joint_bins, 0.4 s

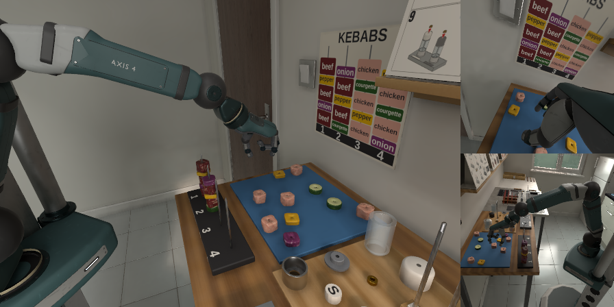R joints -47 17 98 25 30, 449 469 126, -14 30 -94, 92 40 -1, 28, tips 15 17 124, 15 76 126, 6 43 74. Torso joints 584. Base. Camera 654 -104 406, -42 81 -41, 90 43 -9

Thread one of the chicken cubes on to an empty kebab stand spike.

124 183 66 135 127 75 128 128 128 128 128 128 128 128 128 128 128 128 128
